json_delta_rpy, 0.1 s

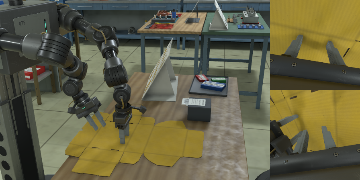R 473 -40 65, 50 11 -86, -84 -18 -51, 34. L 580 -7 15, 0 0 -100, 21 -98 0, 60. Base. Camera 1185 -1060 726, -43 82 -37, 89 45 -3

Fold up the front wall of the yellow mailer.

{"right": {"position": {"x": -19.7, "y": -4.5, "z": -0.1}, "rotation": {"roll": -0.8, "pitch": 0.8, "yaw": 0.1}, "grip": 0.52}, "left": {"grip": 0.55}}
